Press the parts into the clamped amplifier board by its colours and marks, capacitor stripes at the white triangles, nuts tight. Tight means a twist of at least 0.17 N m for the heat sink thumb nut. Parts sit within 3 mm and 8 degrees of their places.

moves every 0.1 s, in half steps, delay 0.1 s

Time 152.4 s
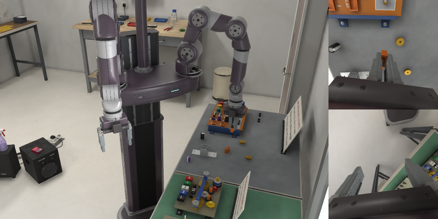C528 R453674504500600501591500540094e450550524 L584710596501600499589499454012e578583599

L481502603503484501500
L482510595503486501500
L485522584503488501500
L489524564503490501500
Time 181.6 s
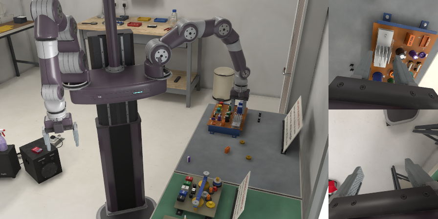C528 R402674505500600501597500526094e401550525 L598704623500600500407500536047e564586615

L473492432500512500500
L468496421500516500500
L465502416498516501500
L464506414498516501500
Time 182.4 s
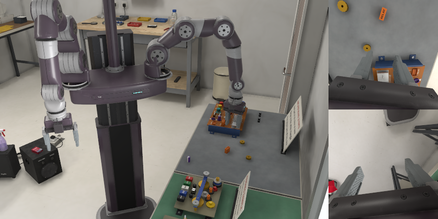C528 R402674505500600501597500526094e401550525 L583709588500600501418500557047e563584590

L469546422497516499500
L472546437498512501500
L480540454500508500500
L488532470499506498500
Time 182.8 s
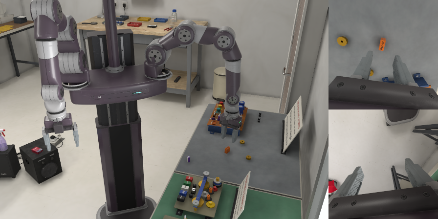C528 R402674505500600501597500526094e401550525 L577719574500600501423499564047e563592578

L493522485
L495512496
L498504501
hold
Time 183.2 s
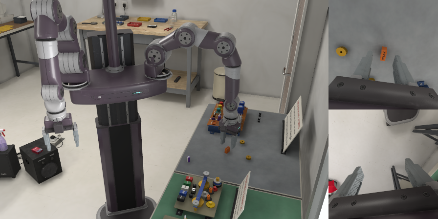C528 R402674505500600501597500526094e401550525 L576722571500600500424500565047e563596576

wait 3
L497498502
hold
hold
L498504504500502500500
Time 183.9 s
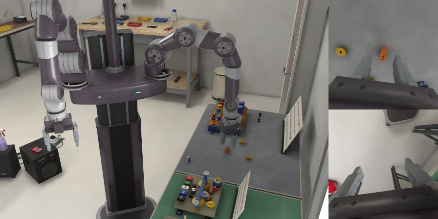C528 R402674505500600501597500526094e401550525 L576722572501600500424500565047e563596576

L498512504500504500500
L499522503500504500500
L499528503
L499522503
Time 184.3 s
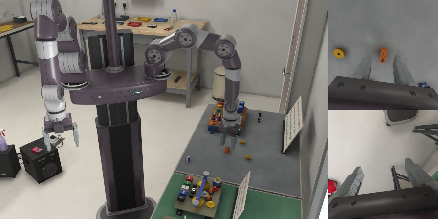C528 R402674505500600501597500526094e401550525 L576726572500600500426500567047e564601576

L498512501
L498504501
hold
hold
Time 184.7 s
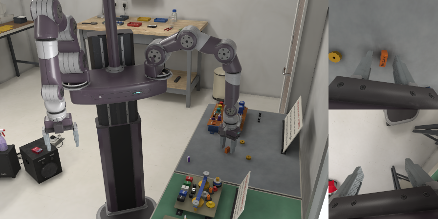C528 R402674505500600501597500526094e401550525 L576729572500600500426500567047e564602576

hold
L498498501500500500460
L498498501500500500460
L498498501500500500465
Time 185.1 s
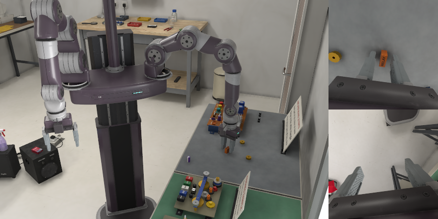C528 R402674505500600501597500526094e401550525 L576729572500600500426500567012e564602576

hold
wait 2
L498492501
L498484501
L497470502
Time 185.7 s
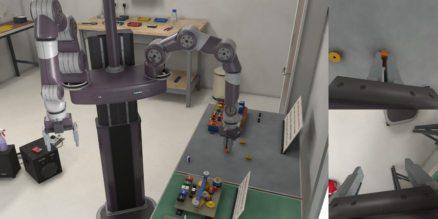C528 R402674505500600501597500526094e401550525 L576728572500600500426500567012e564601576

L497452502
L495440510
L493434526498496501500
L489438545498490501500
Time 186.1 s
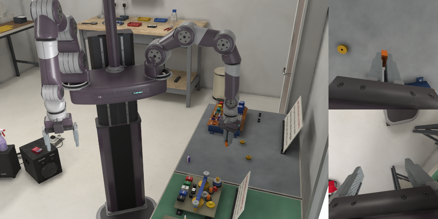C528 R402674505500600501597500526094e401550525 L576716574500600500425501566012e562589579

L486448564500486500500
L484462582500484500500
L481480593501482502500
L480492598501480502500
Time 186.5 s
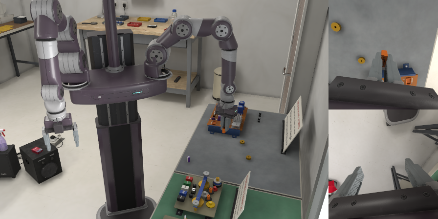C528 R402674505500600501597500526094e401550525 L573708591500600500418500557012e561581593

L481498600500480500500
L480506598500478500500
L480514598500478500500
L480524591502482499500
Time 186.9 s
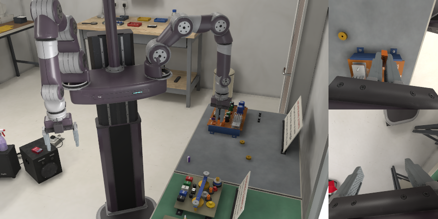C528 R402674505500600501597500526094e401550525 L570709612500600500410500543012e559582611

L482534579502484499500
L486534559500488500500
L492524539500492500500
L494514520
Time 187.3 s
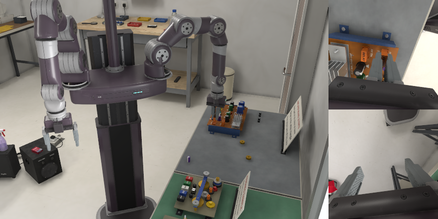C528 R402674505500600501597500526094e401550525 L568715626500600500406500534012e558588622

hold
hold
hold
hold
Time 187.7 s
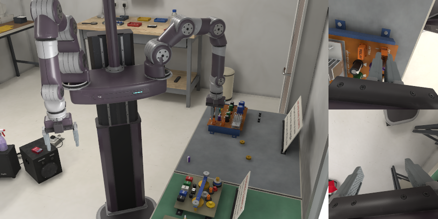C528 R402674505500600501597500526094e401550525 L567716627500600500406500534012e558589623

hold
hold
L499500498
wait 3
L498504501499498498500
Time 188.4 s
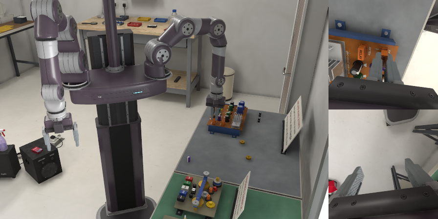C528 R402674505500600501597500526094e401550525 L567716626500600500406500534012e558589623

L498510501
L500510500
L499508498
L497508499
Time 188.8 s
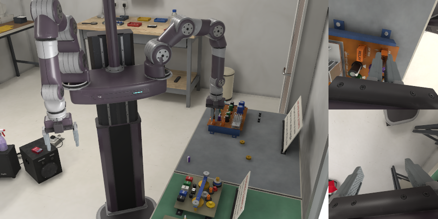C528 R402674505500600501597500526094e401550525 L568719626500600500406500533012e557592623

L498508501
L497510499502500499500
L499512498
L500516500
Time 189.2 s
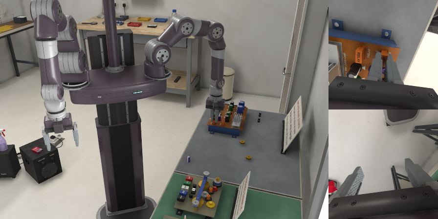C528 R401674505500600501597500526094e401550525 L567720626501600500406501533012e558593623

L500520500
L500522500
hold
L499512498
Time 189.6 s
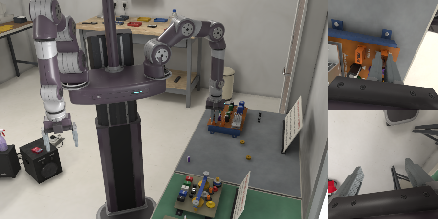C528 R401674505500600501597499526094e401550525 L567720626501600500406501533012e558594623

L499506498
L499504498
hold
hold
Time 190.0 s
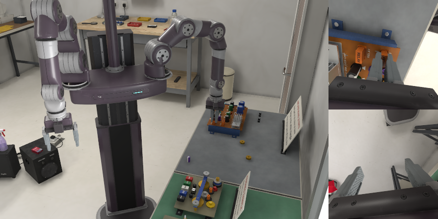C528 R402674505500600501597500526094e401550525 L568720626501600500406501533012e558593623

L497498499
hold
hold
hold
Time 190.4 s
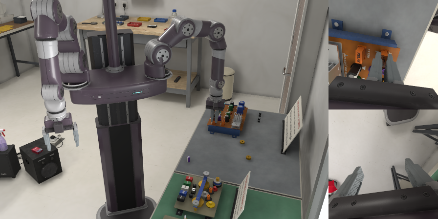C528 R402674505500600501597500526094e401550525 L568720626501600500406501533012e558593623

L499498498500500500520
hold
hold
hold
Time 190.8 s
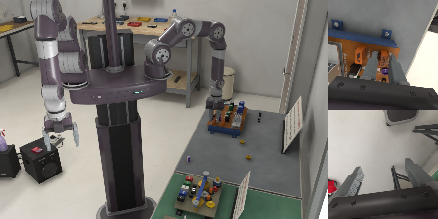C528 R402674505500600501597500526094e401550525 L567720626501600500406501533032e558593623

L498496501
L498492501
L498482497
L494464487
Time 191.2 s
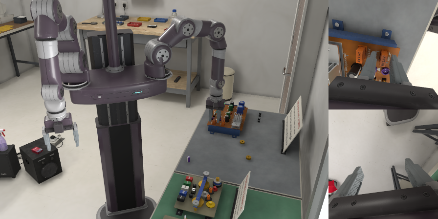C528 R402674505500600501597500526094e401550525 L567719626501600500406500533032e558591623

L492450477500502500500
L488442460500504500500
L482446443500506500500
Re501500502 L477458427498506501500e499458443
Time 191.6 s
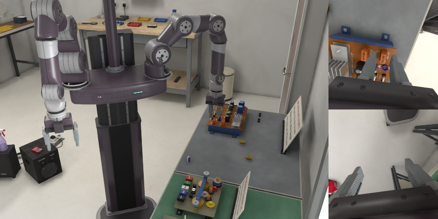C528 R402674505500600501597500526094e401550525 L566708620501600501406501535032e556580615

Re502500503 L472472420498508501500e504470436
L468486418498508501500
L467496419498508501500
L462500420498508501500
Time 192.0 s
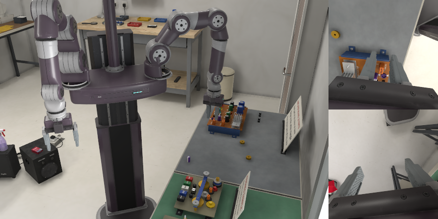C528 R402674505500600501597500526094e401550526 L560703602501600501409500540032e556575600

L458500420498508501500
L456500421497508499500
L456502424497508499500
L452506426498508501500
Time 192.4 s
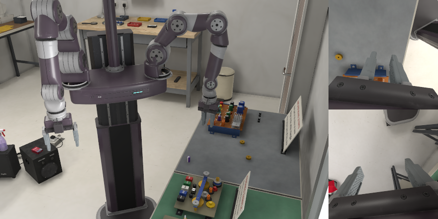C528 R402674505500600501597500526094e401550526 L551703585501600500411500546032e554576582

L449516428498508501500
L447528429497508499500
L447540429497508499500
L447550432498508501500
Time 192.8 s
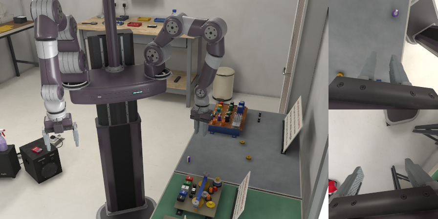C528 R402674505500600501597500526094e401550526 L540708569501600500414500551032e548583561

L447554439498508501500
L453548449497506499500
L462538460497504499500
L475524476
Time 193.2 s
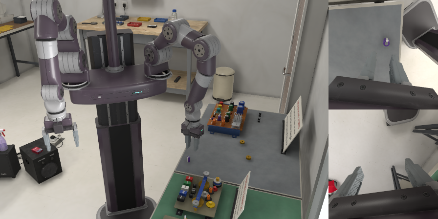C528 R402674504500600501597500526094e401550526 L529719557501600500417500556032e537594545

L485514488498502501500
hold
hold
L500500500
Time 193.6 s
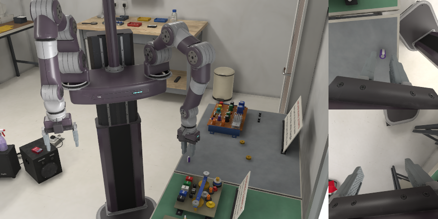C528 R401674505500600501597500526094e401550526 L526722554500600500417500556032e535595543

hold
L498502501
L499508503
L502516503
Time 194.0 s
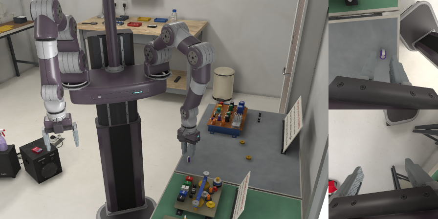C528 R401674505500600501597500526094e401550526 L526722554500600500417500556032e536597543

L503528505
L500532504
L499522503
L498510501
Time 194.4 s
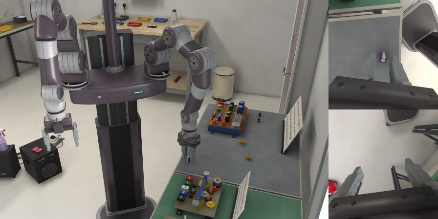C528 R402674505500600501597500526094e401550526 L527728554500600500417500557032e537603543

hold
hold
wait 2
L501500502
L502500503
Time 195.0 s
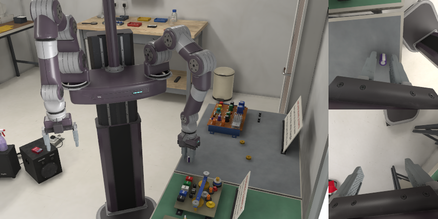C528 R402674505500600501597500526094e401550526 L527729554500600500417500556032e537603543

hold
hold
hold
L498498501500500500468
hold
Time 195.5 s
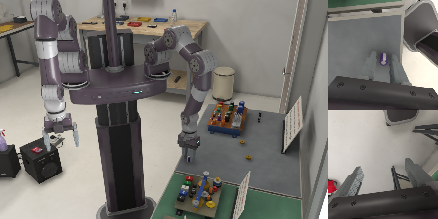C528 R402674505500600501597500526094e401550526 L527729554500600500417500556032e537603543

hold
hold
L499494503
L499486503
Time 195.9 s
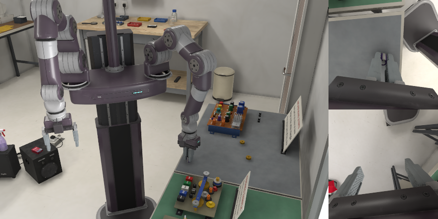C528 R402674505500600501597500526094e401550526 L527729554500600500417500557014e537603543

L503474505500502500500
L511456514500506500500
L522440526500512500500
L534432542500520500500
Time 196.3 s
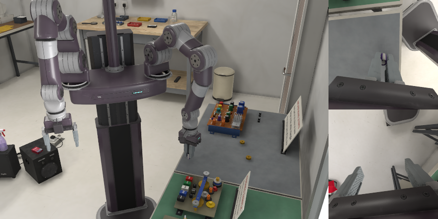C528 R401674504500600501597500526094e401550526 L529722556500600499419501559014e540594548

L544432557500528500500
L553436568503532501500
L558446575503536501500
L554464577502536499500
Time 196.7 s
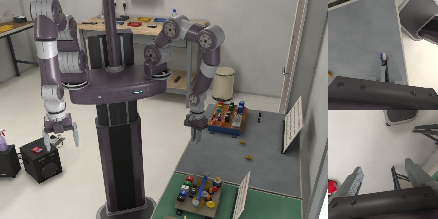C528 R402674505500600501597500526094e401550526 L540707569500600499434501575014e550579568

L553480578502536499500
L551492579502536499500
L549498583502536499500
L545500585502536499500
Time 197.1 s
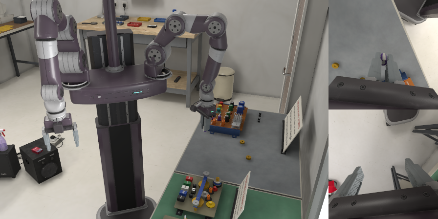C528 R402674505500600501597500526094e401550526 L551704585500600499457501590014e555576589

L543498584502538499500
L538498585502536499500
Re501500502 L535498587503536501500e504502573
Re502500503 L531498589503536501500e504504573
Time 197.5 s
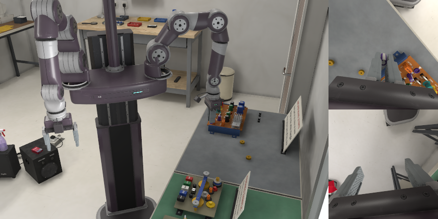C528 R402674505500600501597500526094e401550526 L561704604500600499483501598014e557576607

L528500591502536499500e493506571
Re499498498 L522504593502536499500e480512568
L519510592500536500500e479518563
L514520584500532500500e489530560
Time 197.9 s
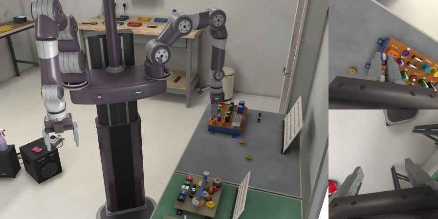C528 R402674505500600501597500526094e401550526 L566705624500600500510500599014e555579622

L507534569502526499500
L502544551502520499500
L500542533500512500500
L500530514502506499500
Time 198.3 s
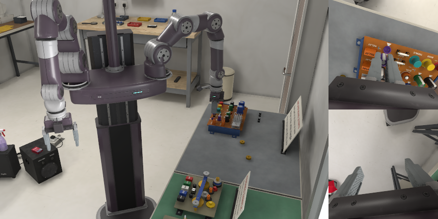C528 R402674505500600501597500526094e401550526 L568713637499600500528500596014e555588631

L499516503
L497506499
hold
hold
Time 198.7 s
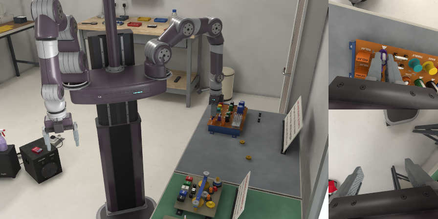C528 R402674505500600501597500526094e401550526 L568717638500600500529500596014e556590632

hold
hold
L499498498
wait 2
L497504499
L497512499
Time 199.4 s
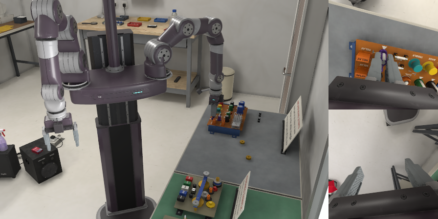C528 R402674505500600501597500526094e401550526 L568717638500600500529500596014e556591632

L499512498
L499508498
L497508499
L497510499
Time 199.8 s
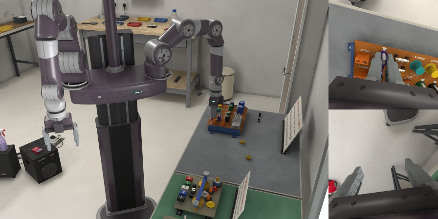C528 R402674505500600501597500526094e401550526 L568719638500600500529500596014e556593632

L497512499
L500514500
L500516500
L500520500
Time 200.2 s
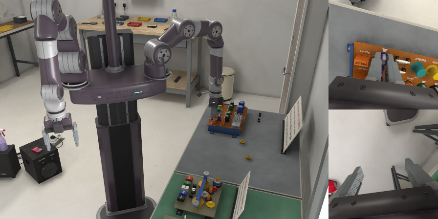C528 R401674505500600501597500526094e401550526 L568721638500600500529500596014e557594632

L500522500
hold
L500510500
L497500499
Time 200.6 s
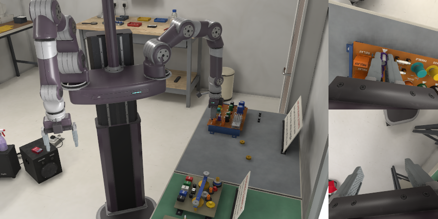C528 R401674505500600501597500526094e401550526 L568721638500600501529499596014e557595632

L497498499
hold
hold
L498498501498500501510
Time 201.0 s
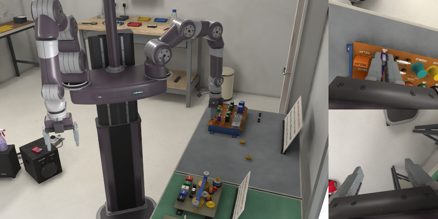C528 R402674505500600501597500526094e401550526 L568721638500600500529499596014e556594632

L498498501498500501509
L500498500
hold
hold
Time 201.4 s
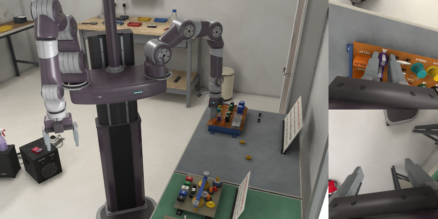C528 R402674505500600501597500526094e401550526 L568721638500600500529500596023e557595632

L497490499
L497478499
L499462498
L500450496500498500500
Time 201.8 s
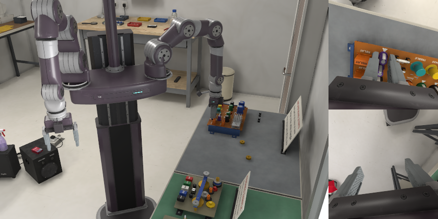C528 R402674505500600501597500526094e401550526 L568718638500600500529500596023e556590632

L507452486500492500500
L517464470500484500500
L529480453500472500500
L541492438500462500500
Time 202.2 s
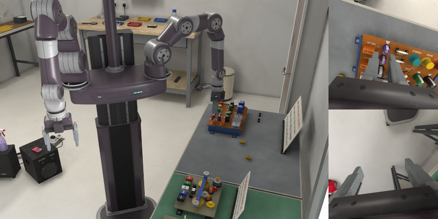C528 R401674505500600501597500526094e401550526 L571709633500600500520500598023e557583625

L549498425500456500500
L554500418500450500500
L553506413499448498500
L555514415499448498500
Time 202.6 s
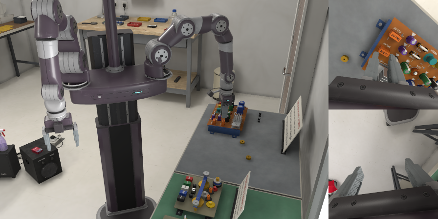C528 R402674505500600501597500526094e401550526 L582709617500600501485499599023e563585610

L555528415497448499500
L554542418497450499500
L548546426499456498500
L538544440499464498500
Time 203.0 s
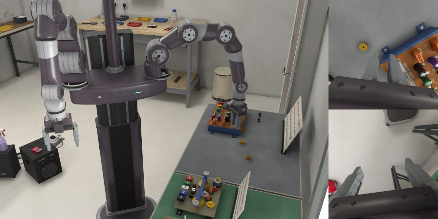C528 R402674505500600501597500526094e401550526 L594716598499600500449499586023e568595597

L525532458499476498500
L514518477499486498500
L505506490
L499500498499498498500
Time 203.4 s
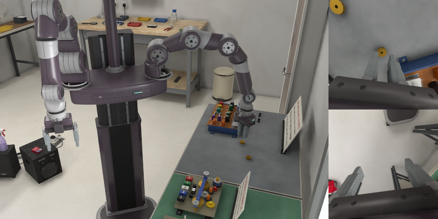C528 R402674505500600501597500526094e401550526 L599723590499600500435499576023e569602592

L498498501
hold
hold
hold
L497498502
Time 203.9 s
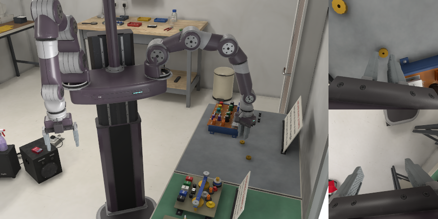C528 R402674505500600501597500526094e401550526 L599723590500600500435500576023e569602592

L498498504
hold
hold
hold
L497498499499500498518
